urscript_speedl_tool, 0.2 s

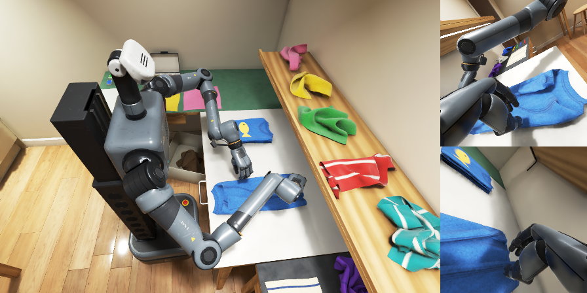R 374 850 466, 27 96 3, 51 -17 84, 30, tips 17 24 124, 26 70 125, 6 70 125, -15 70 121. L 133 843 534, 7 99 -12, -55 14 82, 19, tips 17 -29 123, 25 -64 125, 6 -64 125, -14 -64 121. Base. Camera 1721, 4 77 64, 100 -5 0

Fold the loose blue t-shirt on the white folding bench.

speedl(in_tool([-0.008, -0.038, -0.008, 0.09, 0.13, 0.34]), a=5) # right
rq_move(164) # right
set_thumb([0.000, 0.000, 0.000]) # right
set_index([0.000, 0.000, 0.000]) # right
set_middle([0.000, 0.000, 0.000]) # right
set_ring([0.000, 0.000, 0.000]) # right
speedl(in_tool([0.033, -0.026, 0.049, -0.14, 0.03, -0.04]), a=5) # left
rq_move(206) # left
set_thumb([0.000, 0.000, 0.000]) # left
set_index([0.000, 0.000, 0.000]) # left
set_middle([0.000, 0.000, 0.000]) # left
set_ring([0.000, 0.000, 0.000]) # left
set_base([0.000, 0.000, 0.00])
